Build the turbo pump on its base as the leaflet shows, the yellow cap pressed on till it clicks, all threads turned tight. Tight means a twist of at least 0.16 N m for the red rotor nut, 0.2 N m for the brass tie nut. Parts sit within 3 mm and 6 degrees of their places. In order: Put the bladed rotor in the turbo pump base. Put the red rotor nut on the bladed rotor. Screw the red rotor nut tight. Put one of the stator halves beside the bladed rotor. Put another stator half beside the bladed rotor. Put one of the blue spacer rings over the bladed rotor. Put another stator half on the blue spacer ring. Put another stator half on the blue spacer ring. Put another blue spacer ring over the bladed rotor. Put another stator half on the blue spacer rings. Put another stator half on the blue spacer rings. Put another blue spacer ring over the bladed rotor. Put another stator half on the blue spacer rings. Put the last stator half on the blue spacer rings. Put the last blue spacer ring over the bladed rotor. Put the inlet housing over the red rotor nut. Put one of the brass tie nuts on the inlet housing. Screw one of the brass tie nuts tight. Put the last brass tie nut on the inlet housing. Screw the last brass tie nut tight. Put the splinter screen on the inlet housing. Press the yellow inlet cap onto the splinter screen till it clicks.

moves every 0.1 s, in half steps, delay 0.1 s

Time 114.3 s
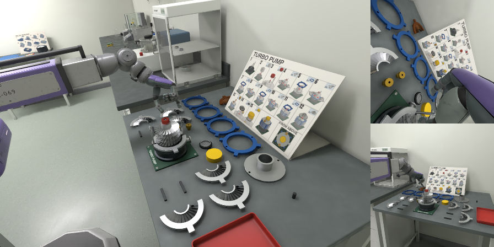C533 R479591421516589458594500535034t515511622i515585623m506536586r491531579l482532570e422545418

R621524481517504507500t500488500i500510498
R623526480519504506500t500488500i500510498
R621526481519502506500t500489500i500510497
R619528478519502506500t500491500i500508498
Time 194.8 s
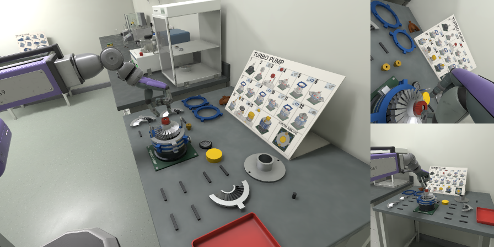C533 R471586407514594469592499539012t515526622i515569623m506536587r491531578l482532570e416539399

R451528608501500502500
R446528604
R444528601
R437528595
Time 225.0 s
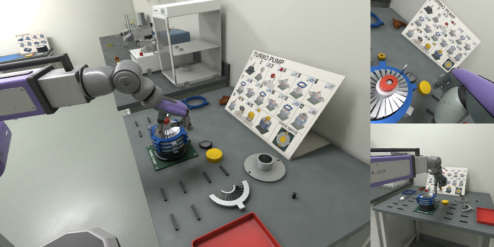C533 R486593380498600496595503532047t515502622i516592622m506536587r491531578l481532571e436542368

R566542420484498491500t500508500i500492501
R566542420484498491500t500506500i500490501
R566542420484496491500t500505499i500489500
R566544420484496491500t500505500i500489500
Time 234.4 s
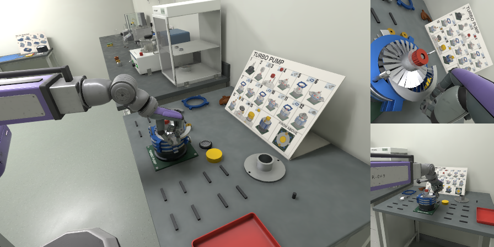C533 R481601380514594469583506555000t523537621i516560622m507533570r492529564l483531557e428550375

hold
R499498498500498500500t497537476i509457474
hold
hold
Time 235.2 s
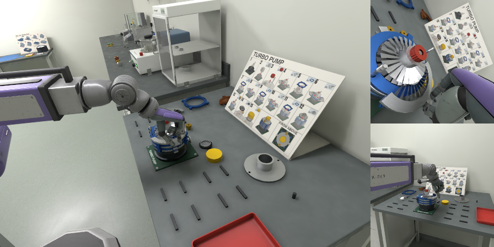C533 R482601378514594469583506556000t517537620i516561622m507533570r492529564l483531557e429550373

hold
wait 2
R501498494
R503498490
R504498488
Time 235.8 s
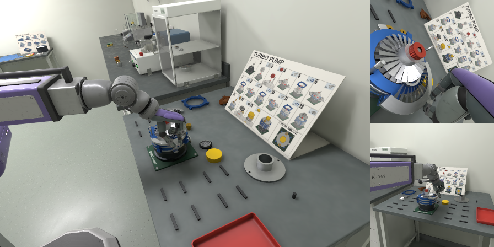C533 R482601377514594469583506556000t516537620i516561622m507533570r492529564l483531557e429550372

R504498488
R504498488
hold
R499500498
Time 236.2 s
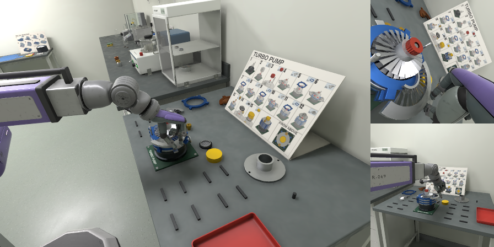C533 R483601375514594469583506556000t515537620i516561622m507533570r492529564l483531557e430550370

R495500506
R495500511
R494498512
R494498512
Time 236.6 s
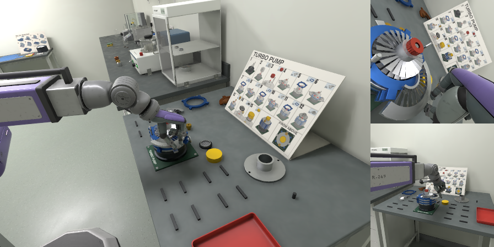C533 R483601376514594469583506556000t515537620i516561622m507533570r492529564l483531557e430550371

R494498512
R495500511
R495500511
R494498512
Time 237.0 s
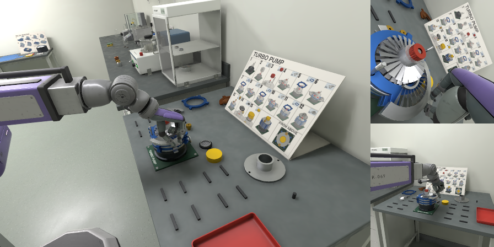C533 R482601378514594469583506556000t514537621i516561622m507533570r492529564l483531557e429550373

R495498513
R494498512
R495500511
R494498512
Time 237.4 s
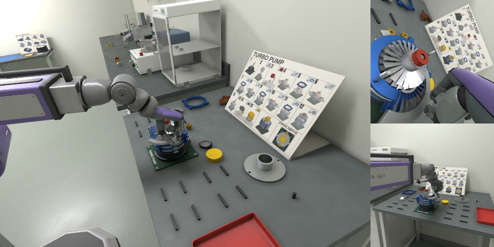C533 R481601381514594469583506556000t513537621i516560622m507533570r492529564l483531557e428550375

R499498498
hold
Rt510537477i509456474
hold
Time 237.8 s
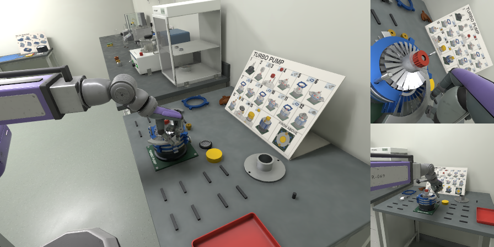C533 R481601381514594469583506556000t511536621i516560622m507533570r492529564l483531557e428550375

R500500500
hold
R500500500
R503498493t511537476
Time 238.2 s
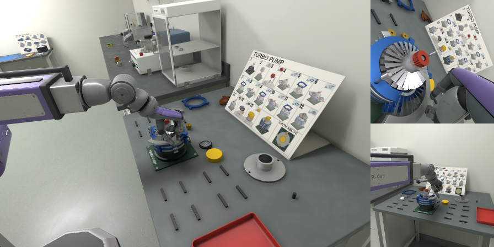C533 R481601381514594469583506556000t512536621i517560622m507533570r492529564l483531557e428550375

R504498488
R506498484
R506500484
R504500488
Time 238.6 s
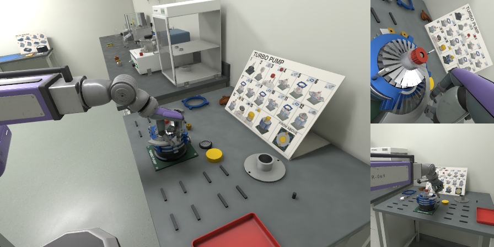C533 R482601379514594469583506556000t513536621i517560622m507533570r492529564l483531557e429550373

hold
hold
Rt510538476i509457475
hold
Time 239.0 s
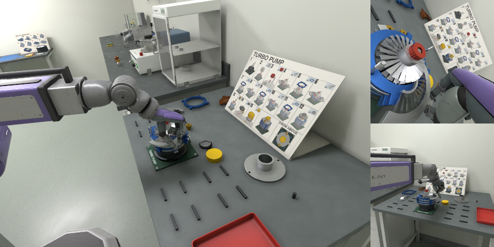C533 R482601378514594469583506556000t513536621i517560622m507533570r492529564l483531557e429550372

R500498497
R503498493502500499500
R504498488
R504498488502500499500
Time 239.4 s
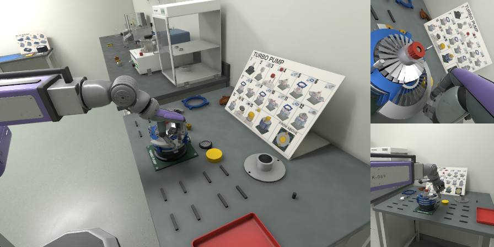C533 R483601377514594470583505556000t516536621i516560622m507533570r492529564l483531557e429550372

R504498488
R504498488500500497500
R501498494
R495498503
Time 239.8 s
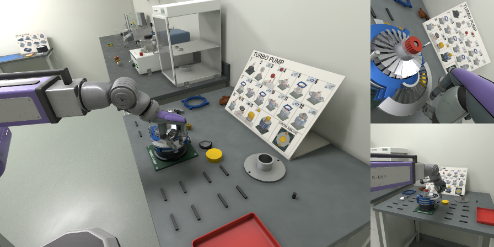C533 R484601375515594470583504556000t517536621i516560622m507533570r492529564l483531557e430550370

R494498512
R494498512
R495498511
R495498511
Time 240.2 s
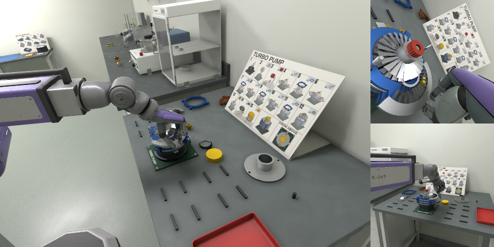C533 R483601377516594470583504556000t517536621i516560622m507533570r492529564l483531557e429550371

R494498512
R494500512
R494500512
R495498511
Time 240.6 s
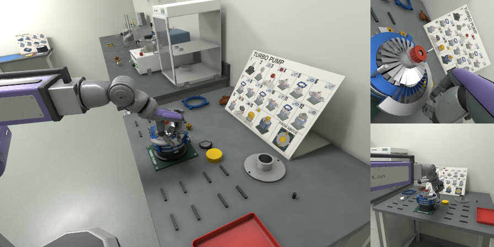C533 R482601379516594470583504556000t517536621i516560622m507533570r492529564l483531557e428550373

R495498511
R495498511
R494498512
R494498512
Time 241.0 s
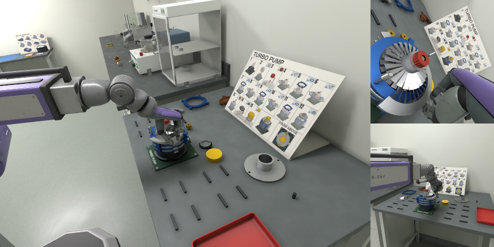C533 R481601381516594470583504556000t517536621i516560622m507533570r492529564l483531557e427550375

R494498512
R495500511
R495500511t505538476
R496498508
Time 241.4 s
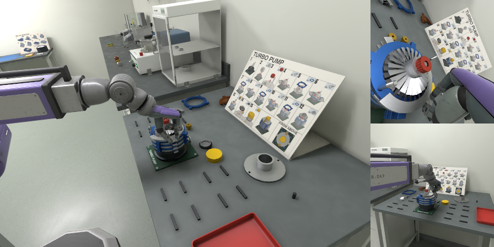C533 R480601384516594470583504556000t518536621i516560622m507533570r492529564l483531557e426550376

R496498505
hold
hold
R499498498
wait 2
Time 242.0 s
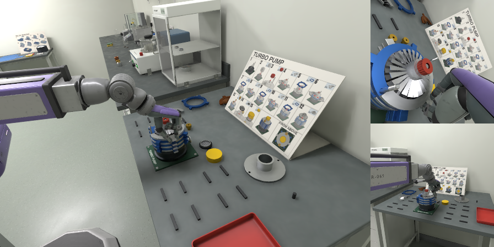C533 R480601385516594470583504556000t518536621i516560622m507533570r492529564l483531557e426550377

Rt503538476
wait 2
Rt501521491i505476491r500500499
R500498497t501500500i500499500r500500499l500500499
Rt500499500i500501500r499500500l499500500
Rr499500500l500500501
Rt500500499i500499500r500500501l501500501
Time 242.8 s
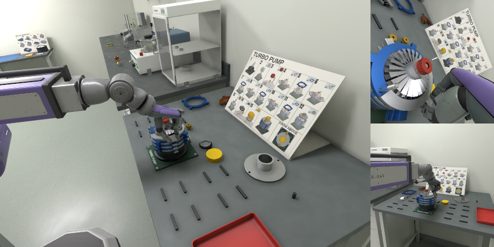C533 R480601384516594470583504556000t518534622i516563622m507533570r492529564l482531556e426550377

Rt500500499i500501500r501500500l501500500
Rt500496499i500504500m500500501l501500501
Rt498490500i499509500m500502505r500500504l500501504
Rt497492501m500501510r499502509l500501506
R500498497t498496501i500504500m499502512l500501510
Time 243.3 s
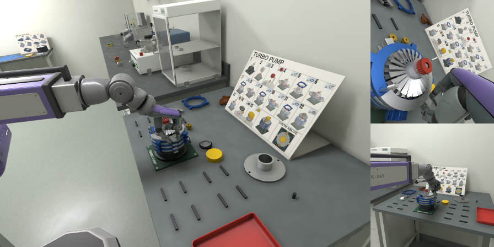C533 R480601384516594470583504556005t518530621i516567622m507533572r492528566l483531558e426550377

R506486484i500499501r499501506l499501507
R511470470m500501503r500501503
R509442474t499500500m500501503r500501503l500501502
R503420490t499500500m500501503l500501502
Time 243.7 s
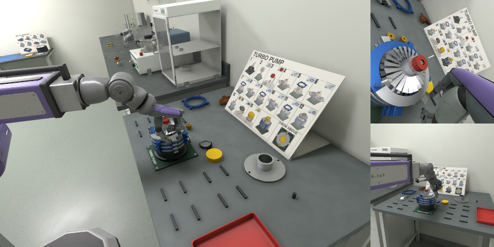C533 R481598382516594470583504556012t516526622i515570623m506535583r491530575l482532567e427548375

R498408511l501500504
R495414531m500501502r500500501
R489446564500504500500l500500501
R484484592502506499500l500500501
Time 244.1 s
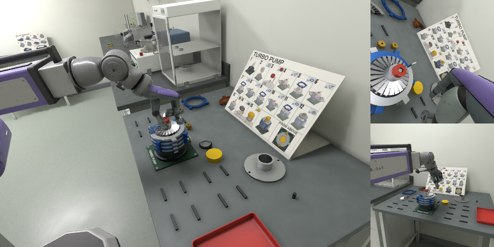C533 R481582383516594470583504556012t515526622i515569623m506536586r491531578l482532570e427535376

R481518609502506499500
R480534611502506499500
R480540611500506500500
R480540611502506499500
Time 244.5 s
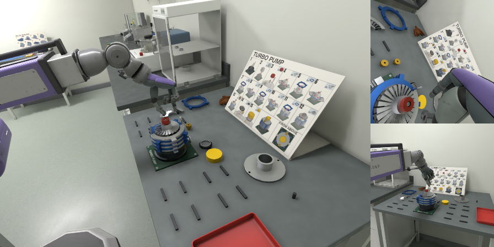C533 R478583402515594470585503552012t515526622i515569623m506536586r491531578l482532570e424536392

R482538610502506499500
R482540610502506499500
R481540609502504499500
R481540609502504499500
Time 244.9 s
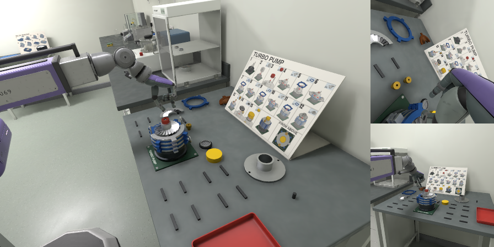C533 R474591424514594470588503548012t515526622i515569623m506536586r491531578l482532570e422542412

R481538609502506499500
R482538610502506499500
R480538611502506499500
R481540609502506499500
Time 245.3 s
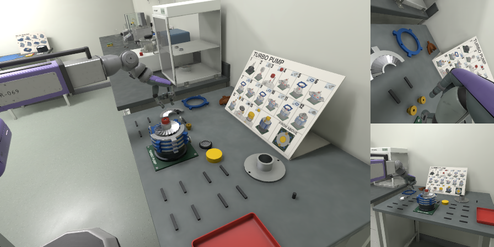C533 R471599446514594469589502545012t515526622i515569623m506536586r491531578l482532570e420549431

R481540609502506499500
R481540609502506499500
R481542606502506499500
R482544600502504499500
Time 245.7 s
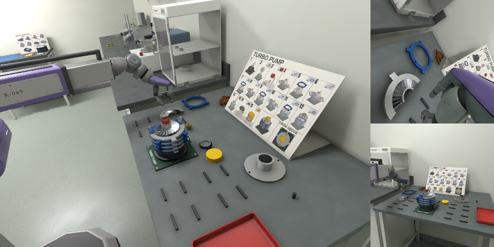C533 R467608468513594469591501541012t515526622i515569623m506536586r491531578l482532570e418557452

R486544581502504499500
R490540556
R494526526500502500500
hold
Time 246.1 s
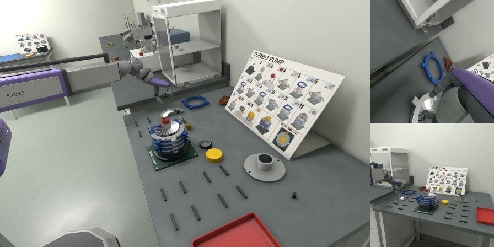C533 R464615484513594468592500538012t515526622i515569623m506536586r491531578l482532570e417564468

R499498498
hold
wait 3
R499496496
hold
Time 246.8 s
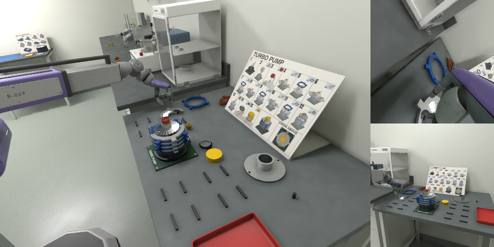C533 R464618486513594468593500538012t515526622i515569623m506536586r491531578l482532570e417566470

hold
R500496497
hold
R500498497
R500508497
R500522497
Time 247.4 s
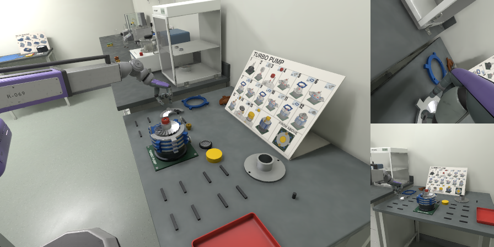C533 R464618486513594468593500538012t515526622i515569623m506536586r491531578l482532570e417565469

R500534497t500503500i500496499
R500538497502502499500t500504499i500493499
R500530497t502516495i503481496m500499497r500499497l501500498
R499514498t500501500i500500501m500500501r500500499l500500501
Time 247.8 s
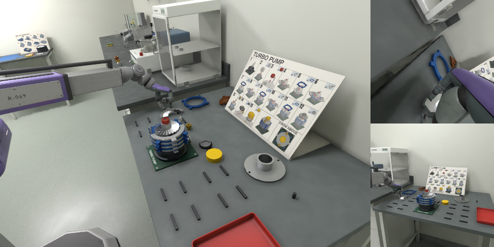C533 R464625486513594468593500537006t515529621i516564622m506536586r491531578l482532570e417571469

Rt501507498i501496499m500499500r500500499l501500500
Rt502519493i503483494m500499497r500499496l501500498
Rt504533483i506467485m500498496l502499496
Rt505535480i507464481m500498496r500499496
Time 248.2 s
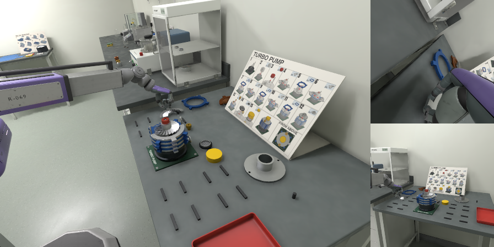C533 R464626486513594469593500537000t516534620i517560622m506535584r492531576l482532568e417572470

Rt505536479i507463480m500498496r500499496l501499496
Ri508462480m500499496r500499496l501499496
Rm500499496r500499496l501499496
Rm500499496r500499496l501500496
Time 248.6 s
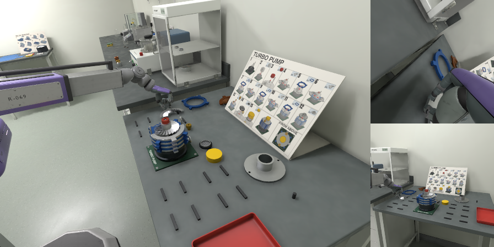C533 R464626486513594469593500537000t515536620i516560622m506533579r492529572l483530563e417572469

Rm500499496r500499496
R499494496m501499496r500499496l501500498
R499472496m501499496r500499496l500500498
R500446497
R500428497m500500497r500500497l500501499
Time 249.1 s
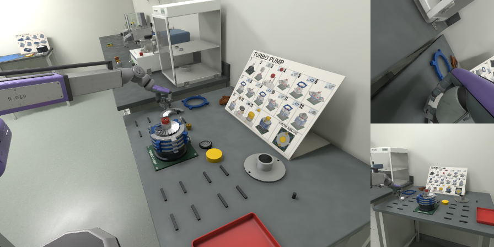C533 R464624486513594469593500537000t515536620i516560622m507532574r492528567l484530559e417571469

R498420494
R498418480
R496420463m500501498r500501498
R495430440
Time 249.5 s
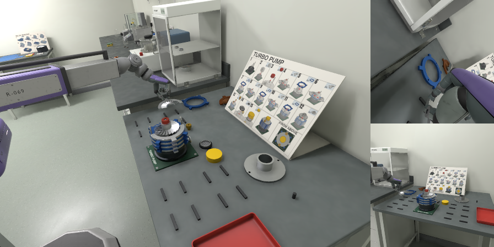C533 R464610485513594469593500537000t515536620i516560622m507532571r492528565l483531557e416559468

R494444419
R493460395
R490472385
R489480380
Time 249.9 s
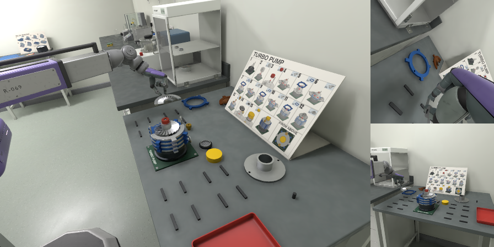C533 R463598471513594469593499537000t515536620i516560622m507533570r492529565l483531557e414549454

R492482384
R492482384
R491482386
R493484403
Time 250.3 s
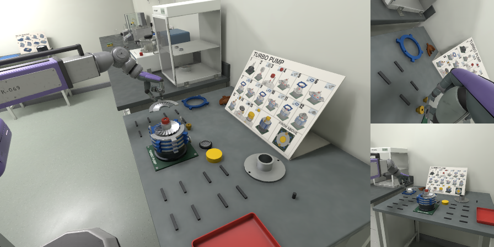C533 R461595448513594469593499537000t515536620i516560622m507533570r492529565l483531557e411546433

R494488426499500498500
R497492458
R497496482
hold
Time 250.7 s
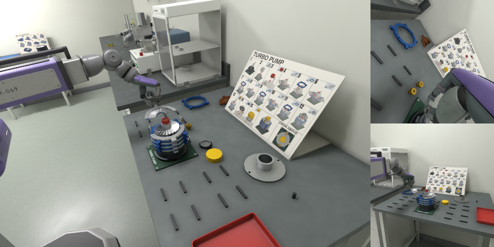C533 R460593433514594469593499537000t515536620i516560622m507533570r492529565l483531557e408545420

Rt507535479r500500498l501500500
hold
hold
hold
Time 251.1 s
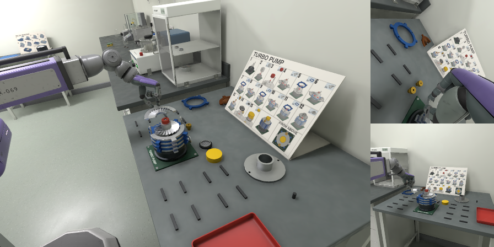C533 R460593432514594469593499537000t515536620i516560622m507533570r492529564l483531556e408545420

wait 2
R503510493500502500500
R505522487500502497500
R507528483502504496500
R507526483
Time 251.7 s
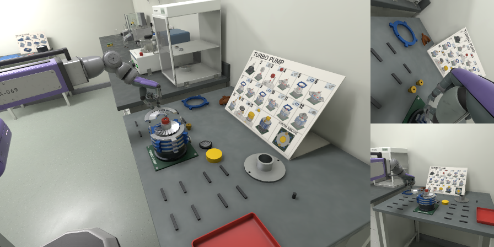C533 R460595431514594469593498536000t515536620i516560622m507533570r493528564l483531556e408547419

R504526488
R501526492
hold
R500506497
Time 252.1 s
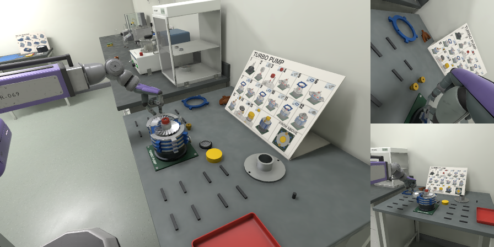C533 R461600429515594469594497535000t515536620i516560622m507533570r493528564l483531556e408551418

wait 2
R499498498
R500498497
R501498494
R503498490
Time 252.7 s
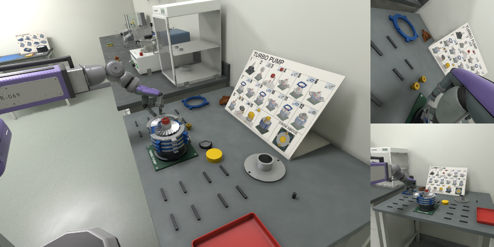C533 R462601429515594469594497535000t515536620i516560622m507533570r493528564l483531556e408552418

R504498488
R504498488
R504498488
R504498485
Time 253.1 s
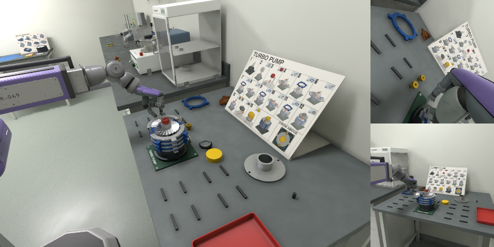C533 R462601427515594469594497535000t515536620i516560622m507533570r493528564l483531556e409552416

R504498485
R505498487
R504500488
R504500488
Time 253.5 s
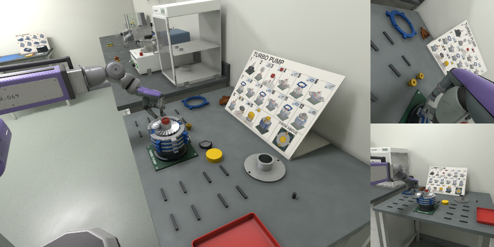C533 R463601425515594469594497535000t515536620i516560622m507533570r493528564l483531556e410552414

R502498486
R505498487
R505498487
R505498487
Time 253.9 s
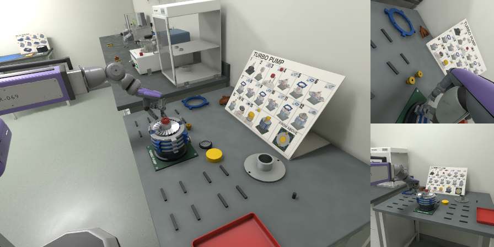C533 R464601423515594469594497535000t515536620i516560622m507533570r493528564l483531556e410552412

R504498485
R504498485
R504500488
R504498488
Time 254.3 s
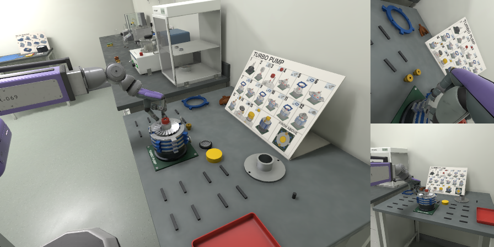C533 R465601420515594469594497535000t515536620i516560622m507533570r493528564l483531556e411552410

R504498488
R503498490
hold
R499498498
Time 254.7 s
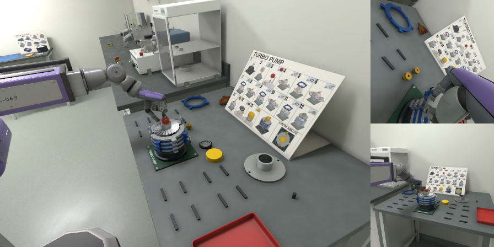C533 R466601418514594470594497535000t516536620i516560622m507533570r493528564l483531556e412552409

hold
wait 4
R500500500t505526487i505472488
Rt501508497i501491498r500500499
R498500501t500499500i500501500r500500501
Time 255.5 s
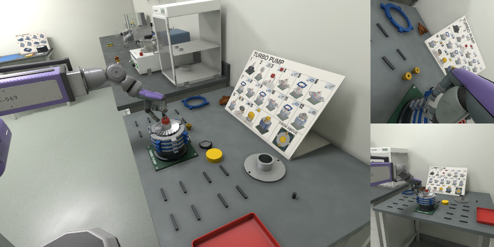C533 R466601419515594469594497535000t516535620i516560622m507533570r493528564l483531556e412552409

Rr499500500
Rt500499500r500500499
Ri500499500r500500499
Rt500497499i499502500
Rt500492500i499507500m500500503r500500503l499500504
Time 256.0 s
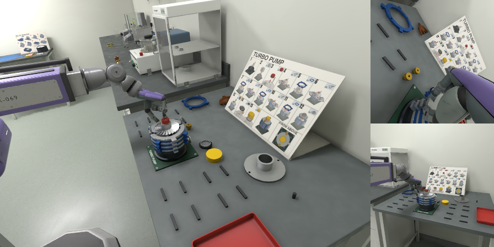C533 R466602419515594469594497535000t515533620i516562622m507533570r493528564l483531556e411552409

R495490511t500492501i499508501m499501510r499501506l499500505
R488480525m499501507l499501509
R500474542501500502500t500495501i500506500m499502510r499502508l500500505
R519474555505500504500t500493501i500507500m500502507l501500506
